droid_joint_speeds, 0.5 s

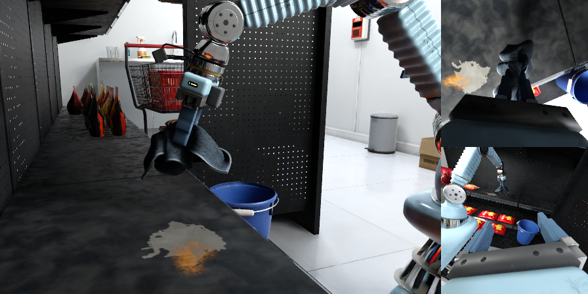R joints 17 20 7 104 58 88 34, 465 -116 608, -11 99 -9, 92 14 37, 94. L joints 41 13 -40 80 14 53 153, 222 766 503, 18 28 -94, 84 -55 -1, 16. Torso joints 172. Camera -447 944 618, 92 -35 -19, -36 -93 0

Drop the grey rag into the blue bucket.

[0.00, 0.00, 0.00, 0.00, 0.00, 0.00, 0.00, 0.00, -0.14, -0.07, 0.02, -0.02, -0.13, 0.08, 0.10, 0.91, 0.000]
